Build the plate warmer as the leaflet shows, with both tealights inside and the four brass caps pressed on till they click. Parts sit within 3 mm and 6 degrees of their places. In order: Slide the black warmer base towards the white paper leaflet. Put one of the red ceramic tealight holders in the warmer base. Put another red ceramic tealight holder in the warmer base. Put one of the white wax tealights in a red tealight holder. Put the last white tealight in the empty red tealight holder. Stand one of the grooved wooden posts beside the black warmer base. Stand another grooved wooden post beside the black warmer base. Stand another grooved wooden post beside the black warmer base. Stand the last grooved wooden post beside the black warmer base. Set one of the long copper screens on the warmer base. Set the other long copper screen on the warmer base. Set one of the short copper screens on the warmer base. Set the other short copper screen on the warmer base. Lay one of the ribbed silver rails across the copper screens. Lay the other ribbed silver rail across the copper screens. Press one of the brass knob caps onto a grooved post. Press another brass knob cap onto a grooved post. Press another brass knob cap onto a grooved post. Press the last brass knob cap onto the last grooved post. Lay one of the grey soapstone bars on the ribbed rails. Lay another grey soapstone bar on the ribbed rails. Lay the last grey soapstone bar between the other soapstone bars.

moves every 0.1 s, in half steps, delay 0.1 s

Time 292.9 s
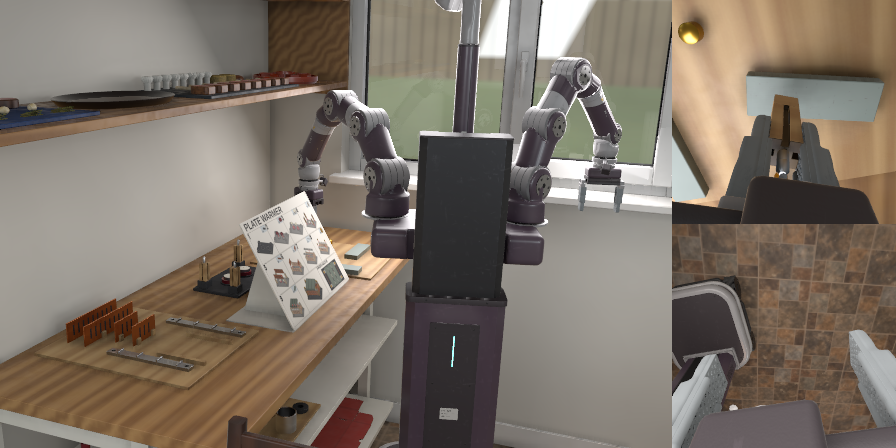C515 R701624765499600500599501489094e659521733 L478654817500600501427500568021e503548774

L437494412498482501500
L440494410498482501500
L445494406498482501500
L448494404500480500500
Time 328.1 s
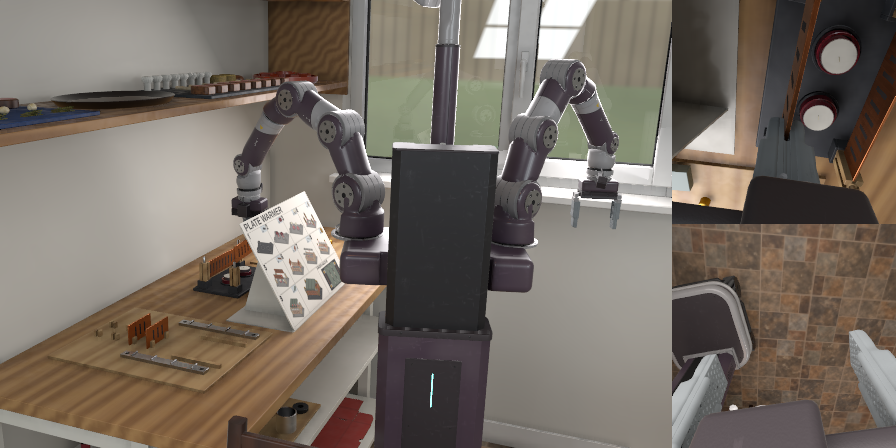C515 R679624716499600500600501491094e638521684 L441645742503600507408500538002e475539705

L502510499
L502510499
L500508497
L500498497
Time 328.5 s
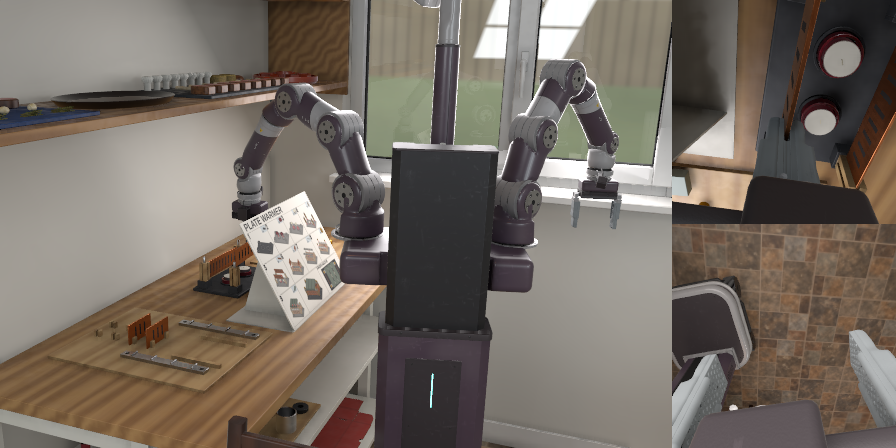C515 R679624716499600500600501491094e638521684 L441648742503600507408500538002e474540706

hold
hold
hold
L500498500
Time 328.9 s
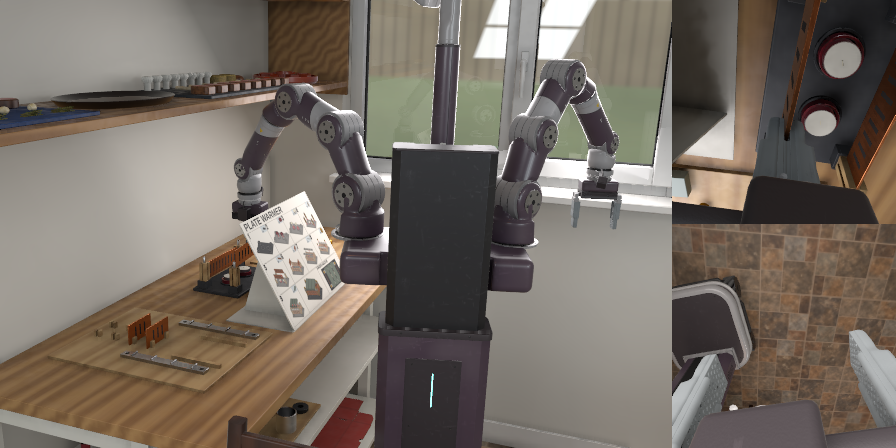C515 R679624716499600499600501491094e638521684 L441648742503600506408500538002e474540706

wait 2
L500492497
L500486497
L499484498
hold
